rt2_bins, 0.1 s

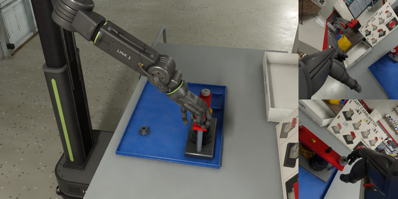R 581 -515 152, 0 0 -100, 100 -4 0, 40, tips 13 14 104, 21 71 106, 5 64 105, -8 34 56, -18 33 50. L 502 -101 485, 0 0 -100, -100 0 0, 81, tips 13 10 103, 18 -89 104, 3 -90 105, -11 -90 102, -24 -88 86. Base. Camera 643 -1302 797, -20 79 -58, 98 22 -4

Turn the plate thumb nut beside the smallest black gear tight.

0 136 127 127 128 128 128 141 128 128 128 128 127 127 128 131 128 128 128 128 128 128 128 127 128 128 128 128 128 0 128 128 128 128 128 128 128 128 128 128 128 128 128 128 128 128 128 128
